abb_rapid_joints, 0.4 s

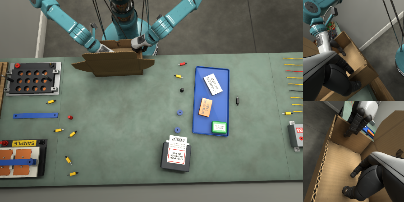R joints 32 19 -48 92 43 -61 -18, 442 -26 18, 1 1 -100, 47 88 1, 17, tips 16 25 124, 15 69 125, 7 44 74. L joints 32 32 -42 102 65 -76 -44, 400 120 53, -1 6 -100, -8 99 6, 3, tips 15 -37 123, 15 -66 125, 7 -44 66. Torso joints 354. Base. Camera 899 159 1007, -24 1 -97, 2 100 0
T_ROB_R: MoveAbsJ [31.8,18.6,-47.7,92.5,42.6,-61.2,-18.0], vmax, fine, tool0;
T_ROB_R: g_MoveTo 16.8;
T_ROB_R: Set_thumb [16.4,24.6,124.3];
T_ROB_R: Set_index [15.1,69.3,125.5];
T_ROB_R: Set_middle [6.6,43.5,73.9];
T_ROB_L: MoveAbsJ [31.9,32.3,-41.7,102.1,64.7,-75.7,-44.3], vmax, fine, tool0;
T_ROB_L: g_MoveTo 2.6;
T_ROB_L: Set_thumb [15.2,-37.4,122.7];
T_ROB_L: Set_index [14.9,-65.8,124.7];
T_ROB_L: Set_middle [6.7,-44.2,66.1];
Set_torso [354.3];
Set_base [0.0,0.0,0.0];

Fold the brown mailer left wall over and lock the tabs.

T_ROB_R: MoveAbsJ [32.9,18.1,-48.2,90.9,46.6,-60.0,-22.5], vmax, fine, tool0;
T_ROB_R: g_MoveTo 44.8;
T_ROB_R: Set_thumb [12.2,3.8,123.1];
T_ROB_R: Set_index [15.6,87.5,124.2];
T_ROB_R: Set_middle [6.5,43.5,74.0];
T_ROB_L: MoveAbsJ [32.0,32.5,-41.7,102.1,64.5,-76.0,-44.2], vmax, fine, tool0;
T_ROB_L: g_MoveTo 0.0;
T_ROB_L: Set_thumb [18.7,-60.0,112.9];
T_ROB_L: Set_index [20.4,-36.8,112.8];
T_ROB_L: Set_middle [6.6,-44.2,65.8];
Set_base [0.1,-0.1,0.0];
